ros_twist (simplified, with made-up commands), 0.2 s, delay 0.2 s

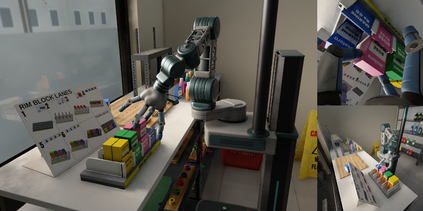R 393 354 1020, 50 14 -85, 2 99 17, 53, tips 0 -35 157, 97 0 156, 0 37 157, -98 0 155. Base. Camera 5 1202 1395, 32 -89 -31, -94 -33 -4

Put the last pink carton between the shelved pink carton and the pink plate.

twist: {linear: {x: 0.002, y: -0.001, z: -0.014}, angular: {x: 0.00, y: 0.00, z: 0.00}}
gripper: {position: 0.038}
thumb: {thumb_x: 0.000, thumb_y: 0.000, thumb_z: 0.000}
index: {index_x: 0.000, index_y: 0.000, index_z: 0.000}
middle: {middle_x: 0.000, middle_y: 0.000, middle_z: 0.000}
ring: {ring_x: 0.000, ring_y: 0.000, ring_z: 0.000}
cmd_vel: {linear: {x: 0.000, y: 0.000}, angular: {z: 0.00}}
